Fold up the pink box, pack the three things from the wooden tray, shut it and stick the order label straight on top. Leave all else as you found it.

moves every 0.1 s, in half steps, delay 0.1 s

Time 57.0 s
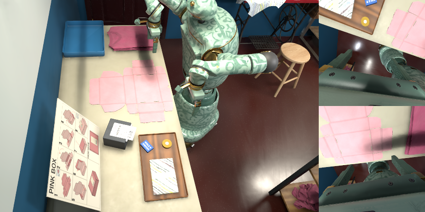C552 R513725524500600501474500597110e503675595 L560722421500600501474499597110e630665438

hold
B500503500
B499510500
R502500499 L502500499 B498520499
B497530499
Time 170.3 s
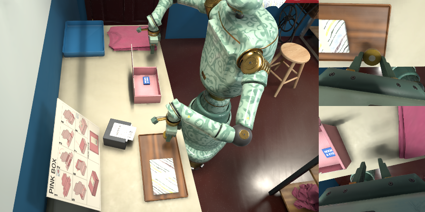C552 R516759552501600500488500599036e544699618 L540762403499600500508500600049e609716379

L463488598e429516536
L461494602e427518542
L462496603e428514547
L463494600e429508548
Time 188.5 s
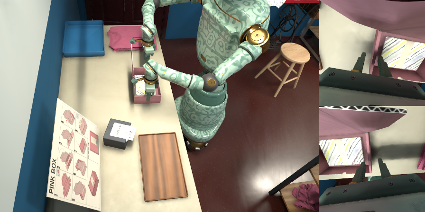C552 R508756527500600497467503594036e511701602 L514764464499600501497499600036e586717453

R490478530493464500500 L516456501501518502500
R488484534493462500500 L523464500501518502500
R485484534491462502500 L528468501504518502500
R485486534491464502500 L534474502506518505500
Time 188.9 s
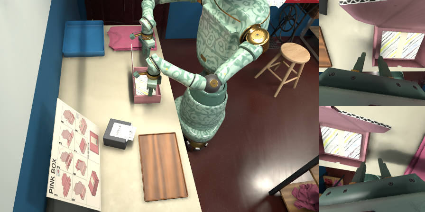C552 R505751533501600491443507582036e512701611 L518755464499600503509497600036e589715448

R487486532491464502500 L538476501509518506500
R487486532493464500500 L541480502509516506500
R485486534493464500500 L542480503509514506500
R485486534490464500500 L542480503510514507500
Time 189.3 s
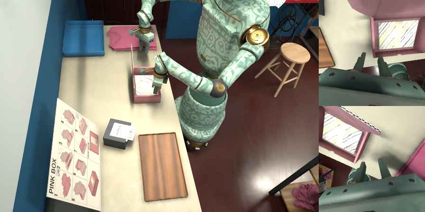C552 R503749539502599486426511566036e513701618 L524751464495600508520493598036e595716442

R485486534490462500500 L544480502510516507500
R485486534491462502500e512508533 L544480502510516507500
R487486532491464502500 L542480503509516506500
R488486534491464502500 L542482503509516506500e538508481
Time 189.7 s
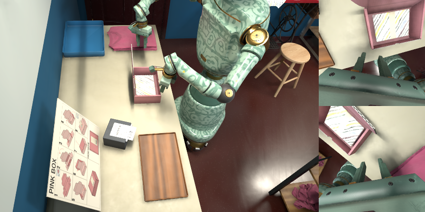C552 R499746547507598480410515540036e516703627 L534747465490598517532487594036e606717435

R487486532493466500500 L540482503509514506500e536508485
R493490520496478501500 L526488501507508502500
R498496507 L510494500503504500500
hold
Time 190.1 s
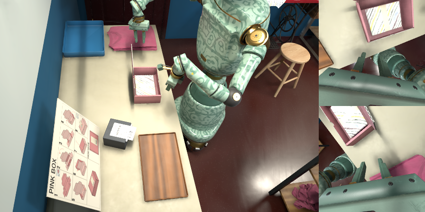C552 R497743552511597477403516521036e518702631 L540743465489597523540483590036e611718433

hold
B500501499
B502507494
B507518483
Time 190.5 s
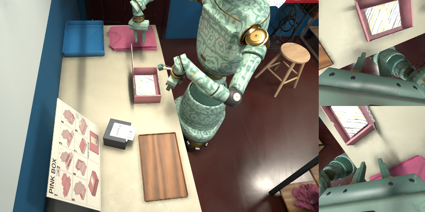C552 R497744552511597477404516521036e518702631 L540744465489597523541483590036e610718432

B513531470
B518543459
B521551451
B523557445
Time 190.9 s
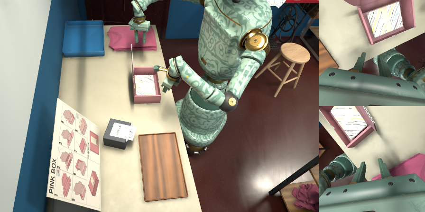C552 R498744550509597476405516528036e525702627 L534744460491597524548483586036e602718422

B525559443
B525559442
B523554448
B519547455
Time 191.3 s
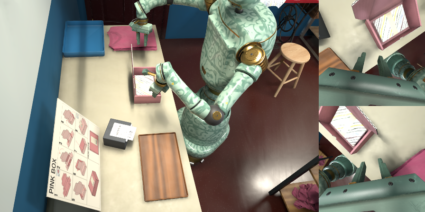C552 R500744545505597475411516544036e539702617 L521744450495597525561483577036e582718403

B515538464
B510525475
B505513488
hold
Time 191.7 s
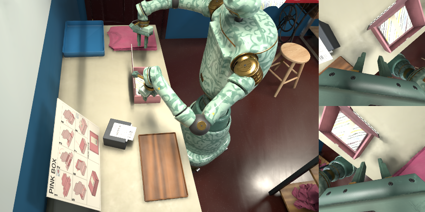C552 R501744541502597475417516553036e547702609 L512744445498597526569483570036e567718391

hold
hold
hold
R485494506498490501500 L491496492501510504500
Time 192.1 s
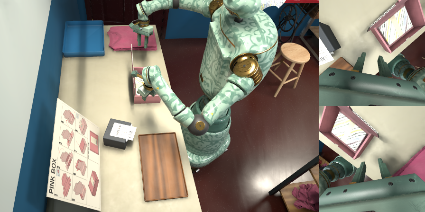C552 R501744542502597475417516553036e547702608 L511743445498597525569483570036e566718391

R471490514496478505500 L482490486503520508500
R467488510493472508500 L477488490506528511500
R470488497492470509500 L476488498507530512500
R474486489490468507500 L475488504507530512500
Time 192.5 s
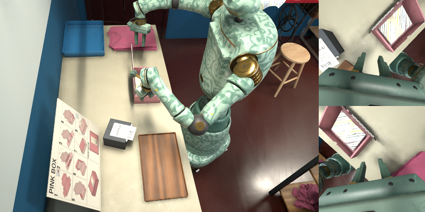C552 R496742543503596472411515542036e546702607 L508742443497596528578485561036e566719391

R476486488489468508500 L474486505506530511500
R479486488490468510500 L475486506506530511500e484506525
R479486488490470510500 L476486505507530512500e486508525
R479486488490470510500 L478486507508530511500e486506525
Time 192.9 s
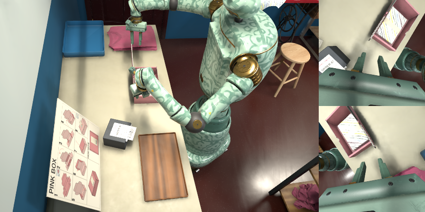C552 R490739541504594465402511517036e543704603 L502739444496594535592489539036e562720397

R478486487489470508500 L476486505508530511500
R479488488489468508500 L476488505506530511500
R479488488492470509500 L476488505506528511500
R488492494495482506500 L485492504505518506500
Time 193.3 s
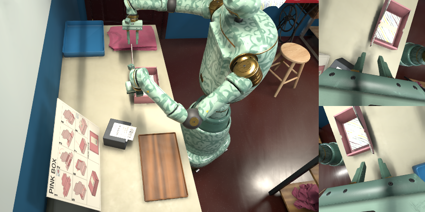C552 R486737539507591460400506496036e541704599 L498737445497591540598494520036e560720400

hold
R502498499 L503498500
hold
R500500497500500500489 L501500502498500501489
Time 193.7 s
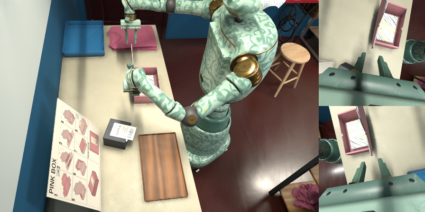C552 R485736538508591458401503488036e540705597 L496736446498590543599497511036e558720402

R502512486 L498512517
R504524472 L497524532
R505530464 L497530542
R505530464 L497530542500498500500e499526538
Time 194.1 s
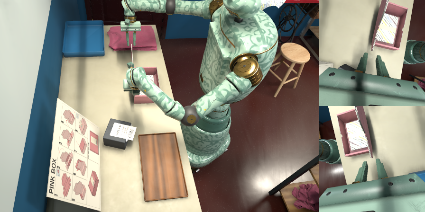C552 R485739535508591458401503488025e539706596 L496739449498591542599497511025e558721404

R505530464 L496530541e500526540
R506528465500502500500 L496526538e499522536
R505518476 L499518526
L500506510
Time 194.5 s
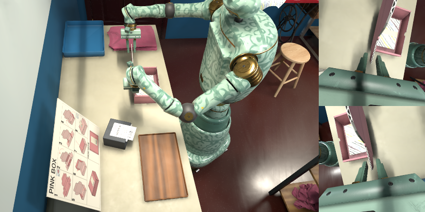C552 R486746526508591459401503489025e539711591 L495746459498591542599497512025e558727413

hold
hold
hold
hold
R501500502500500500483 L502498499500500500483
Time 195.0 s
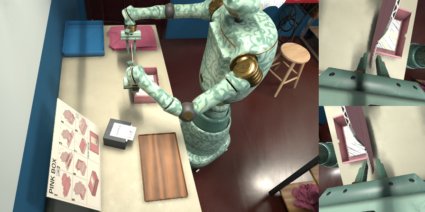C552 R486746526508591458401503489025e539711591 L495746459498591542599497512025e558727413

hold
hold
R502498499
R502498499500508500500 L503498500501492502500
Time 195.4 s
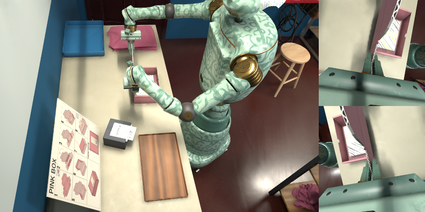C552 R486746526508591458401503489006e539711591 L495746459498591542599497512005e558727413

R504498499500522500500 L504498502501478502500
R508500501501534502500 L507500502500466500500
R510500500501538502500 L510498503500462500500
R510500500500538500500 L510498503500462500500
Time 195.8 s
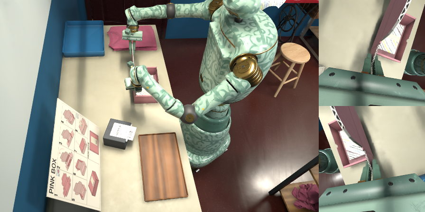C552 R487746526498591458401503510007e541712595 L496746459489591540595498532006e561729411

R509500498500538500500 L508498504500462500500
R509498498500538500500 L508498504500462500500e514514499
R510498497500538500500 L509498506500462500500e514514502
R509498496500538500500 L510498507500462500500e511512502
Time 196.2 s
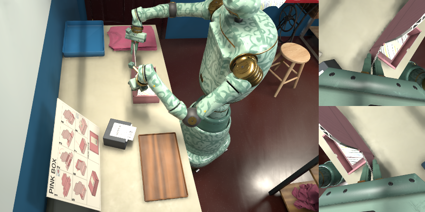C552 R488746526489591460406503533007e543712598 L497746460479591536584498554007e563731410

R509500496502538499500 L509498508502462499500
R510500493502538499500 L509498508502462499500
R510498493501538502500 L507498510500462500500
R510498493501538502500e500504497 L507498510500464500500
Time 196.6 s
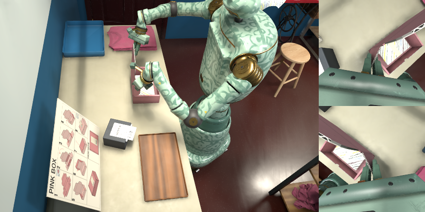C552 R490746525479591466418503557007e545711600 L499746461471591528566498575006e565733410

R508498494500538500500 L507498510500464500500
R507500492502538499500 L507500510500462500500
R505500494503530500500 L506500508500470500500
L504498505500484500500
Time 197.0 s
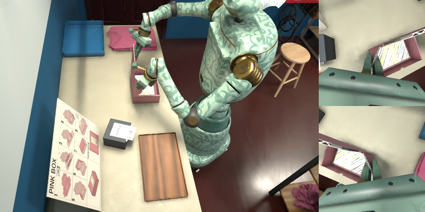C552 R492746524470592474438501578007e544712599 L500746462464591518542499591006e565734411

R502498499500504500500
hold
hold
R503498500500506500500 L501500502500494500500
R506498498500516500500 L502500503500486497500
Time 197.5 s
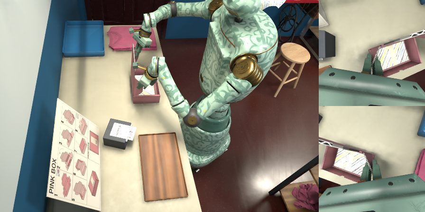C552 R492746524469592475439502579007e544711599 L500746463463591517541499591006e565734411

R506500495500526500500 L503498508500476497500
R506498491501534502500 L504498509500466500500
R506498491501536502500 L503498510500462500500
R504498492500538500500 L502498509500462500500
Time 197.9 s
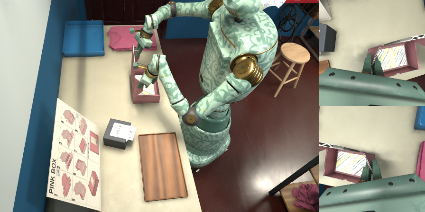C552 R493746523465592482456501590007e542711596 L500746464461592510522499598006e563733413

R504500492502538499500 L502500509499462498500
R504498492502538499500 L503500510499462498500
R503498490501538502500 L503498510500462500500
R503498490501538502500 L503500510500464500500e475472504
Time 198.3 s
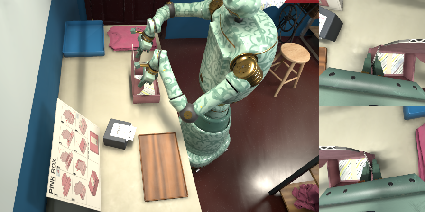C552 R493746521462592493482500598007e538709591 L501746466461592498495500600006e560731417

R503498490501538502500 L500500510500462500500e469458496
R503498490500536500500 L499500508500464500500e469454496
R501498494500524500500 L499500506502476499500
L501500502
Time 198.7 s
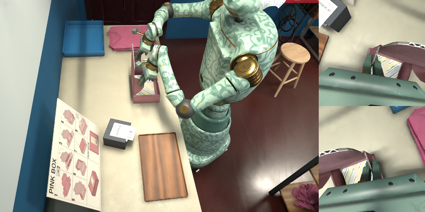C552 R494746519461592504508500600007e535707586 L500746468462592487470501595006e554723417

hold
hold
R501500504501484502535 L503500498498516501536
R500500507500468503500 L504500495498532504500
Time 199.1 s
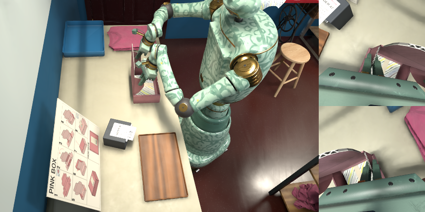C552 R494746519460592504508500600007e535707586 L500746468462592488469500595006e555724416

R499500508499460506500 L502500493498538507500
R499500508499460506500 L502498493499538508500
R499502508499462506500 L501498494498538507500
R497502510501462504500 L501500492498540504500
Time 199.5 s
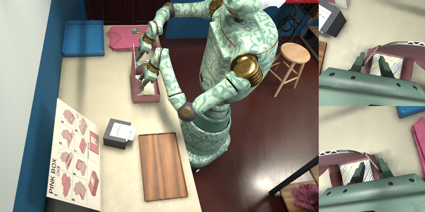C552 R493746521458590492481500598042e540710593 L501746467457590498495500600042e560727411

R499500508500460503500 L500500493500540503500
R497498510501460502500 L500500490500540503500
R497498510501460502500 L498498491498538501500e514506479
R496500508501460502500 L498498491497538500500e512504483
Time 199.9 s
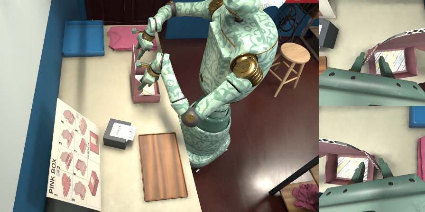C552 R493746523460590480454499589042e544711599 L501746465456589510524501597042e563728406

R497500510500460500500 L499498488497538500500
R500498513502462499500 L504496485498538501500
R514492532502462499500 L526494471498538501500
R529488548498464501500 L543490458500536503500
